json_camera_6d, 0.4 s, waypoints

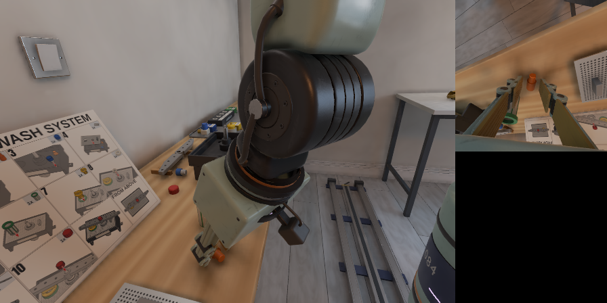R -24 183 428, -26 67 70, -76 30 -58, 43. Base. Camera 1162, -7 -92 -39
{"arm": {"position": [-0.024, 0.183, 0.428], "rotation": [0.596, 0.680, -0.428, -0.759, 0.302, -0.577], "gripper": 0.043}, "base": [0.000, 0.000, 0.000]}

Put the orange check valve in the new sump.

{"arm": {"position": [-0.024, 0.183, 0.428], "rotation": [0.596, 0.680, -0.428, -0.759, 0.301, -0.578], "gripper": 0.018}, "base": [0.000, 0.000, 0.000]}
